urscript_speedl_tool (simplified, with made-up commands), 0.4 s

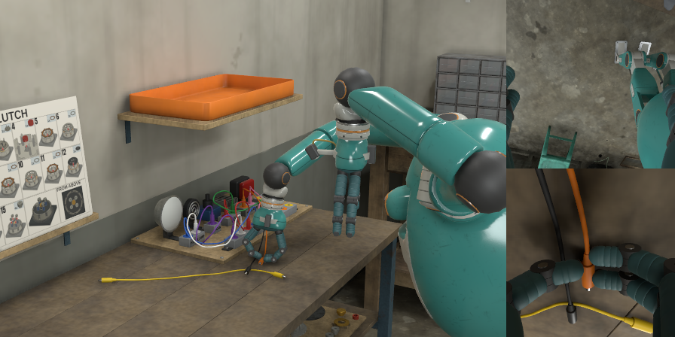R 27 748 1797, -15 98 -14, 97 12 -19, 5, tips 0 -14 129, 12 7 130, -12 8 131. L 177 427 1242, 0 100 0, 26 0 96, 126, tips 0 75 145, 12 -74 147, -12 -74 147. Base. Camera 752, 0 26 96, 100 0 0

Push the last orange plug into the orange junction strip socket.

right: speedl(in_tool([-0.009, 0.008, -0.051, 0.00, 0.00, 0.00]), a=5)
right: rq_move(255)
right: set_thumb([0.000, 0.008, -0.003])
right: set_index([0.000, -0.003, -0.001])
right: set_middle([0.000, -0.007, -0.005])
left: speedl(in_tool([0.000, 0.000, 0.000, 0.00, 0.00, 0.00]), a=5)
left: rq_move(0)
left: set_thumb([0.000, 0.000, 0.000])
left: set_index([0.000, 0.000, 0.000])
left: set_middle([0.000, 0.000, 0.000])
set_base([0.000, 0.000, 0.000])
